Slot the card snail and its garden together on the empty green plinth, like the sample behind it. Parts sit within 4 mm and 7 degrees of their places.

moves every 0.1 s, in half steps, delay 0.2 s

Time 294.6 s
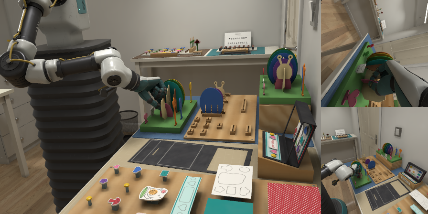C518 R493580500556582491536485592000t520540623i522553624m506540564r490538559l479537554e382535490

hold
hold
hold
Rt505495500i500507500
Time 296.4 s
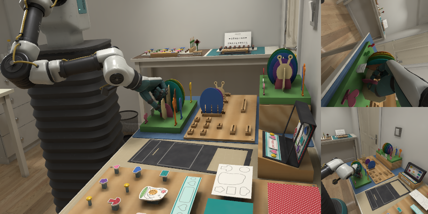C518 R494580499555583490536487592001t521534625i521559625m506540564r490538559l479537554e382535491

R502500502
hold
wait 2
R501480504
R501462504502498502500
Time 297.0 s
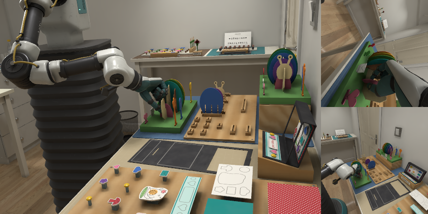C518 R494580499555583490536487592001t521534625i521559625m506540564r490538559l479537554e383536491

R502446502504498511500
R504444501507496519500
R506446499510496524500
R504456499510496524500
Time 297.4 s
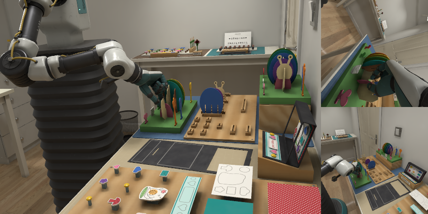C518 R494572500550586493536487592001t521534625i521559625m506540564r490538559l479537554e385532486

R504472501507498517500
R502484502502500511500
hold
hold
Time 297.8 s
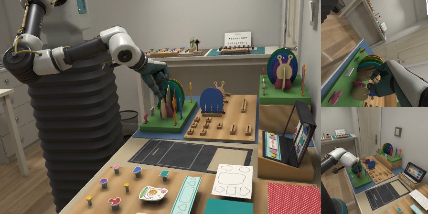C518 R494567499539592498536487592001t521534625i521559625m506540564r490538559l479537554e390530483

hold
hold
hold
R503470507t494499499i502501500m499498531r500502507l500502505
R508440512m501523561
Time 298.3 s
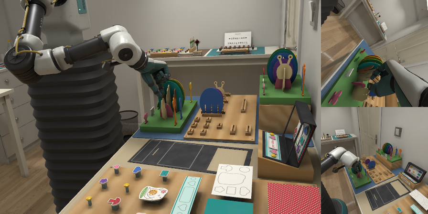C518 R494566499539592498536487592001t521534625i521559625m506540564r490538559l479537554e391530483

R527422529498498502500i502501500m501526554l500501504
R548430549499498504500t498500500m502523526
R569458567499496504500t499503500i500499500m500509505
R578488575499496506500t499500500i500501500m500501501
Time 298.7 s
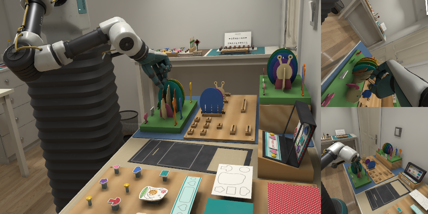C518 R497556502538592497536488593012t516533624i524560625m506559623r490540566l479539559e398531485

R581512579497496506500i500501500m500499500
R583518582497496506500t500499500m500498500
R585522584497496506500
R584522586497496506500
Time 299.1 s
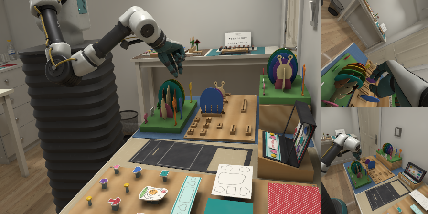C518 R512555516535594498534490594013t515533624i524561625m506561625r490540566l479539559e422543511

R584522586497496506500
R584522586497496506500
R586522586497496506500
R584522586497496506500
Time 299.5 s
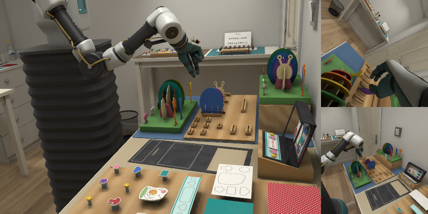C518 R529560532531595498531492595013t515533624i524561625m506561625r490540566l479539559e441540533

R581522581497498504500
R572520574499498504500
R555522554500498502500
R535524533
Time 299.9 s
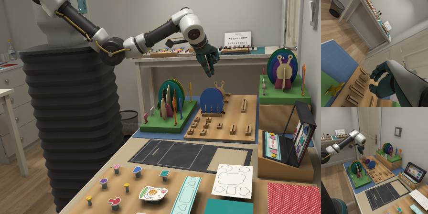C518 R545565548526596497529495596013t515533624i524561625m506561625r490540566l479539559e454529545

R516522515
R505512507
hold
hold
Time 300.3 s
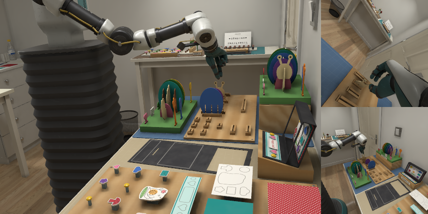C518 R552569554525597497528495596013t515533624i524561625m506561625r490540566l479539559e458524546

hold
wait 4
R496496499
hold
hold
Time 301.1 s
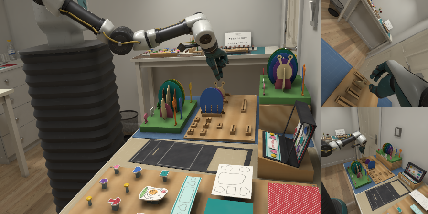C518 R552570554526597497528495596013t515533624i524561625m506561625r490540566l479539559e458524546

hold
R500514502498500502500
R500532502
R500548502
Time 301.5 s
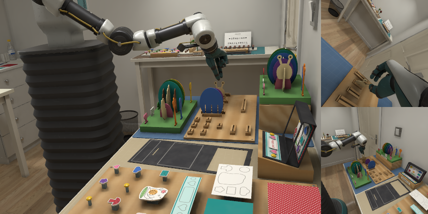C518 R552570554526597497528495596013t515533624i524561625m506561625r490540566l479539559e458524546

R500550502
R498546502
R498536502
R498518502
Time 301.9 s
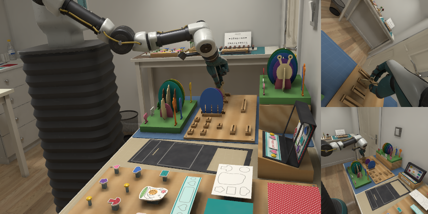C518 R552580554525597497528496596013t515533624i524561625m506561625r490540566l479539559e459523545

hold
hold
R497498504500498500500
hold
hold
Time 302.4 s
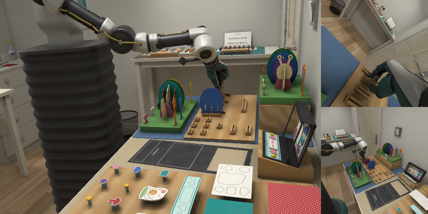C518 R552583554525597496528496596013t515533624i524561625m506561625r490540566l479539559e460523545

hold
Rt500504500i500495500m500495500
hold
R498496502t500504500i500495500m500495500
Rt500504500i500495500m500495500
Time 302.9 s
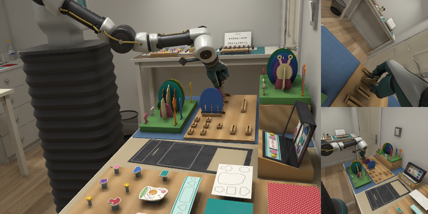C518 R552583554525597497527496596008t515535624i524558625m506558625r490540566l479539559e460522545

Ri500495500m500495500
Rt500504500i500495500m500496500
Rt501504499i499498499m500498499
Rt501511496i498495497m500496497r500501498l500501498
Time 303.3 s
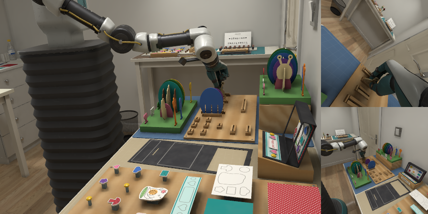C518 R552583554525597497527496596000t515538625i524554626m506553626r490540566l479539559e460522545

Rt502517493i497492496m499493495r500500497l501500497
Rt502517493m499492495l501500497
Rt502517493i498490496m499491495r500500497l501500498
R498490502r500500497l500500498
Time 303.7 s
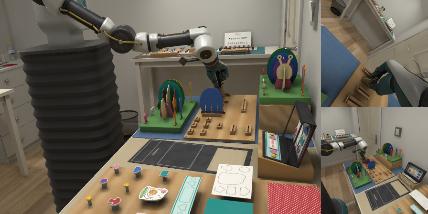C518 R552583554525597497527496596000t515540624i523553625m506553625r491540564l479539557e460522545

R498470502r500500497l500500498
R494442499m499491496r500500497l500500498
R486416489
R472404477m500491496r499501497l500501498
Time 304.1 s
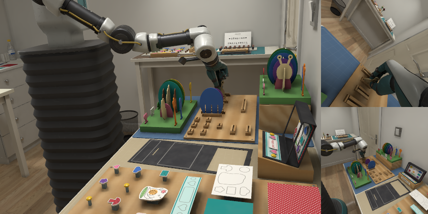C518 R552580554525597497527496596000t515540624i524553625m506553625r491540560l479539555e459523545

R455412455
R438432436502500500500
R426452422r500501499l500501499
R421462417
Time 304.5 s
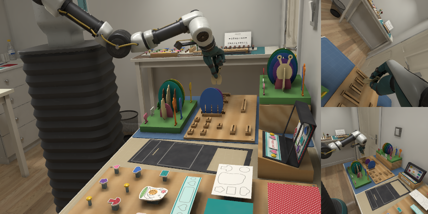C518 R546564548526597497528496596000t515540624i524553625m507553625r490540557l479540552e453530542

R419468417
R420470415r500502499l500501499
R419470417502500500500
R421470417
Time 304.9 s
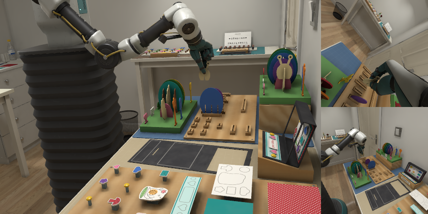C518 R531557532526597497528495596000t515540624i524553625m507553625r490541557l478541551e443537529

R419470417
R420468415
R421468417502500500500
R421470417
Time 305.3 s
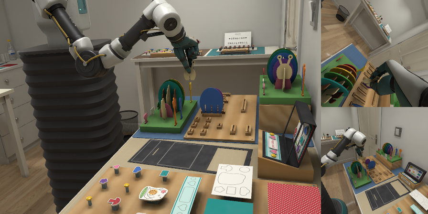C518 R516551515526597498528494596000t515540624i524553625m507553625r490543556l478542551e428538507

R421480419
R423492421502498500500
R439522441
R459550458502500500500
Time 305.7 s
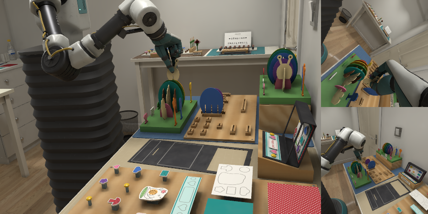C518 R500547499526596499528494596000t515540624i524553625m507553625r490543556l478542551e408526481

R479560480
R493548493
R500528502i498492497m498490495
R502512502
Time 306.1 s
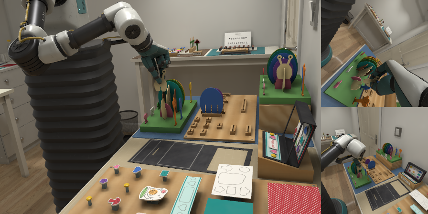C518 R493556491526597500528492596000t515540624i524553625m507553625r490543556l478542551e399523477

R500502502
hold
hold
hold
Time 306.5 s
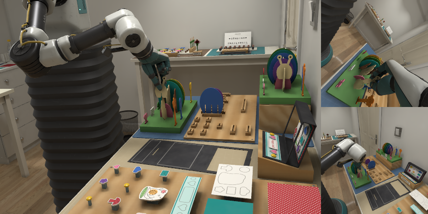C518 R493559491526597500528493596000t515540624i524553626m505552625r490543556l478542551e399524478

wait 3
R502496502
hold
R502498502
Rt501516494i498491496m500491495
hold
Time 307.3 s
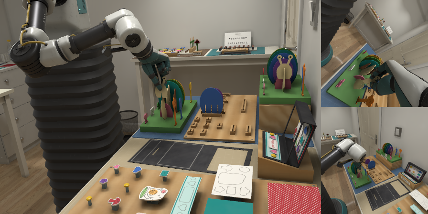C518 R493559491526597500528493596000t515540624i524553626m505552625r490543556l478542551e399524478

hold
R501498504500496500500
R501500504500492502500
R501502504502490502500
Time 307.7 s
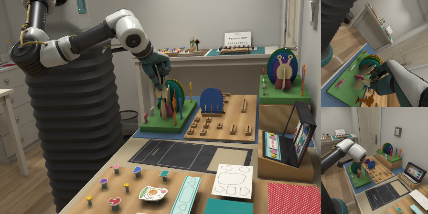C518 R493559491526597500528493596000t515540624i524552625m506552625r490543556l478542551e400525479

R502504502
R500508502
R500510502
R500510502
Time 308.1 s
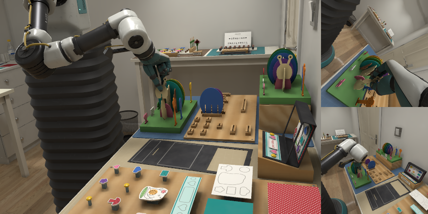C518 R493560492525597502523492597000t515540624i524552625m506552625r490543556l478542551e402526480

R499508504
R500508502
R500510502
R500510502
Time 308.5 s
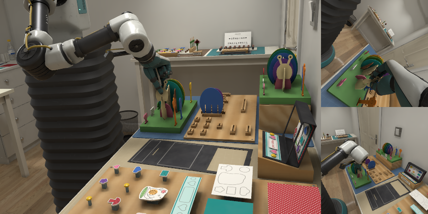C518 R493562492525597502523492597000t515540624i524552625m506552625r490543556l478542551e402527481

R500510502
R500510502
R500510502
R500508502
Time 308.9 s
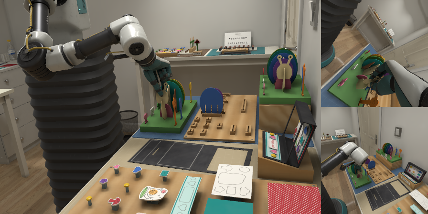C518 R493565492525597502523492597000t515540624i524552625m506552625r490543556l478542551e402528482

hold
R500500502
hold
hold
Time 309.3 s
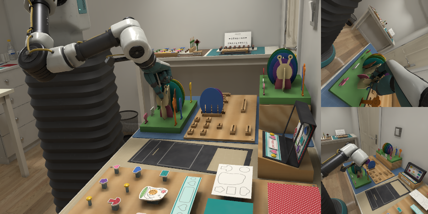C518 R493566492525597502523492597000t515540624i524552625m506552625r490543556l478542551e402529483

hold
Rt498494499i500504500m501504500
Rt499496499
Rt500496499m501504500
Rt500496500i500503501m500504500
Rt499498501i499502501m499504500
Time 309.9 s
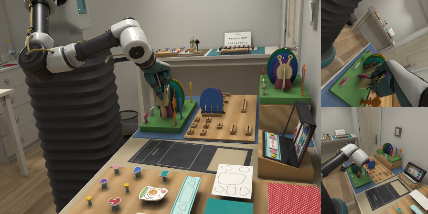C518 R493566492525597502523492597004t514536623i524555625m507555625r490543556l478542551e402529483

Ri499501500m499504500
Ri498500500m499504500
Rm498504500
Rm498505500
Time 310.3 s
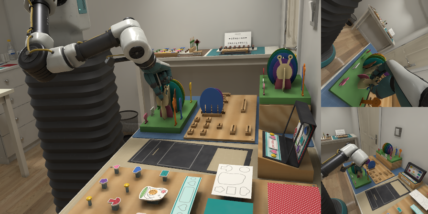C518 R493566492525597502523492597010t513534624i523557625m506560625r490543556l478542551e402529483

Rm499505500
hold
hold
Ri499501499
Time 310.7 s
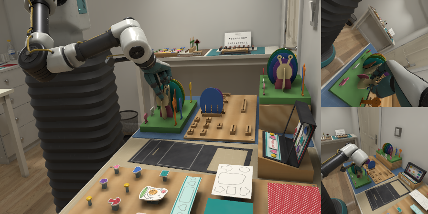C518 R493566492525597502523492597013t513534624i522558626m504566625r490543556l478542551e402529483

R500494502
R500488502i500501500
R500480502
R500474502
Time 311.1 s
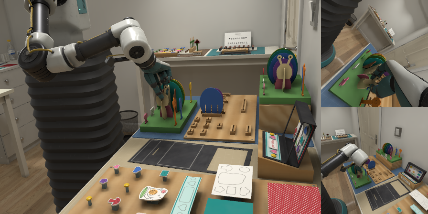C518 R493566492525597502523492597014t513534624i521559625m504567625r490543556l478542551e402529483

R500464502
R500450502
R502440500499502504500
R505438497496504511500
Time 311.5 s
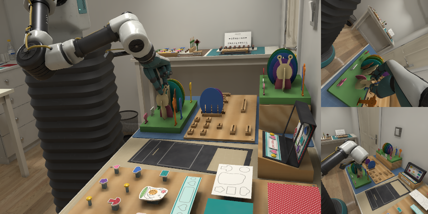C518 R493560492525597502523492597014t513534624i521559625m504567625r490543556l478542551e402526480

R508464491495508519500
R510504488494508523500
R510534490497508520500
R505540495498504512500
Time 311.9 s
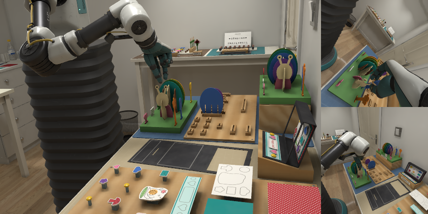C518 R494553490515599498527497596014t513534624i521559625m504567625r490543556l478542551e409525481

R500530500
R498516502
R497506504498500500500
hold
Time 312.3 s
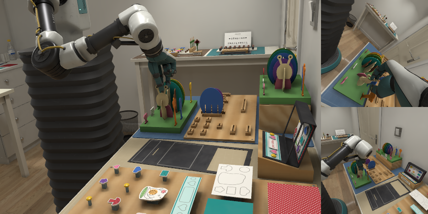C518 R495560489509600498529500596014t513534624i521559625m504567625r490543556l478542551e412529485

hold
R500496502
hold
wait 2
R498496500
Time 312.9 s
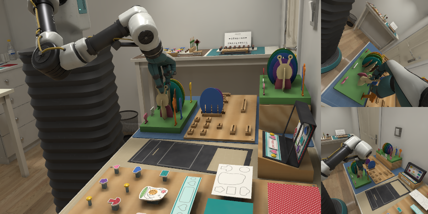C518 R494560489509600497529500596014t513534624i521559625m504567625r490543556l478542551e412529485

R498500500
R498504500
R500508502
R499510504
R499510504i499499500
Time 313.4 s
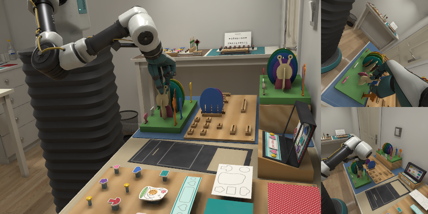C518 R494561488510599497529500596014t513534624i521558625m504567625r490543556l478542551e411529485

R497510504
R500510502
R500512502i499501500
R500510502i500502501
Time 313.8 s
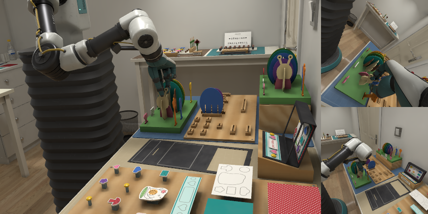C518 R494563488509599497529500596013t513534624i520557625m504567625r490543556l478542551e411530486

Ri501503501
R500496502i502505501
Ri502507502
Ri502507502
